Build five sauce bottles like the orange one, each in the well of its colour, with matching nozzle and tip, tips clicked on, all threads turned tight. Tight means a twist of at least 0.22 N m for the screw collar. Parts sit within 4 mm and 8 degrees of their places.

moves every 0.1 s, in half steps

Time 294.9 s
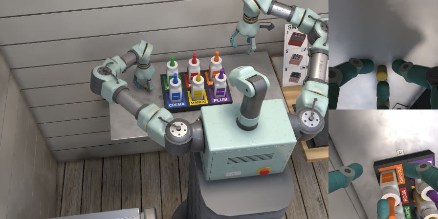C555 R578817556499600501439500421060t500462646i533519646m467519646e640768521 L470871547500600500548500588025t500520647i518489647m482489647e437790488

Lt500495500i495503500m504503500
L501496496499502502500t500495500i495503500m504503500
Lt500495500i495503500m504502500
L501494498500502500500t500495500i495503500m505502500
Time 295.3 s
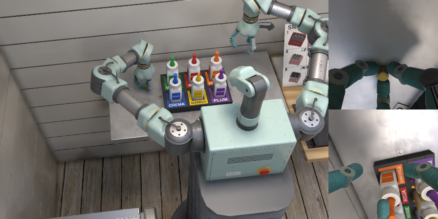C555 R578817556499600501439500421060t500462646i533519646m467519646e640768521 L470871547500600500549500587013t500514647i513493647m486492647e437790489

L501480498500500500500t500495500i495503500m505502500
L501460498500498500500t500498499i497502498m502501499
L503428497t500495497i492504495m506504496
L507400495500498500500t500492495i488507492m511507493e503442497
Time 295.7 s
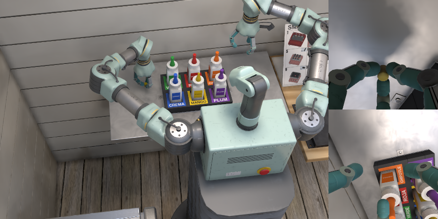C555 R578817556499600501439500421060t500462646i533519646m467519646e640768521 L470864547500600500548500588011t500513647i511494647m487493647e437787488

L512378495t500491495i488507493m512507493
L521368491
L529366488
L540368484
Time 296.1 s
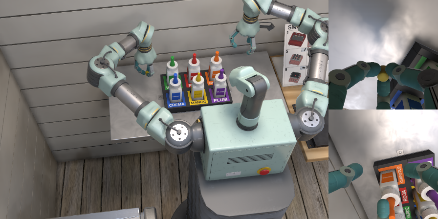C555 R578816556499600501439500421060t500462646i533519646m467519646e640768521 L474842546500600500548500588010t500512646i511494646m488493646e437775486

L554374480
L566384475
L584402469
L596418464
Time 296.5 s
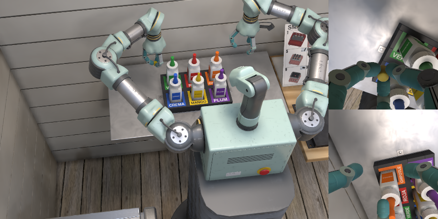C555 R578816556499600501439500421060t500462646i533519646m467519646e640768521 L485824542500600500548500588010t500512646i511494646m488493646e441764486

L610438460
L618454456
L625466454
L625472454
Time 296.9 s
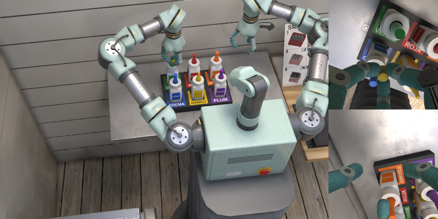C555 R578817556499600501439500421060t500462646i533519646m467519646e640768521 L505816535499600500548500588010t500512646i511494646m488493646e449758491

L624480456
L618486456
L601500462
L578508470
